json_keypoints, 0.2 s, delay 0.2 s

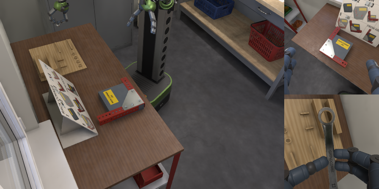R 609 -274 237, 57 -5 -82, 69 -51 52, 7, tips 0 -13 128, 12 11 130, -12 11 130. L 512 335 435, 62 16 -77, 12 -99 -11, 126, tips 0 75 145, 12 -74 147, -12 -74 147. Base. Camera 1456 1043 1229, -55 -39 -74, -62 78 4
{"right": {"points": [540.0, -267.4, 334.8, 599.4, -267.0, 229.6, 618.2, -281.0, 243.7], "thumb": [0.0, -13.4, 128.0], "index": [11.5, 11.1, 130.1], "middle": [-11.5, 11.1, 129.6]}, "left": {"points": [437.1, 315.2, 526.8, 520.9, 262.8, 427.0, 502.8, 406.9, 443.0], "thumb": [0.0, 75.2, 145.4], "index": [11.5, -74.1, 146.5], "middle": [-11.5, -74.1, 146.5]}, "base": [0.0, 0.0, 0.000]}

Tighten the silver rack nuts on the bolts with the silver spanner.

{"right": {"points": [540.2, -265.5, 335.3, 602.0, -267.3, 232.0, 615.7, -277.5, 242.3], "thumb": [0.0, -1.4, 120.9], "index": [11.5, 1.2, 124.4], "middle": [-11.5, 2.0, 124.5]}, "left": {"points": [437.3, 317.4, 526.3, 521.1, 264.7, 426.6, 503.1, 408.8, 442.2]}, "base": [-6.0, -14.8, 0.000]}
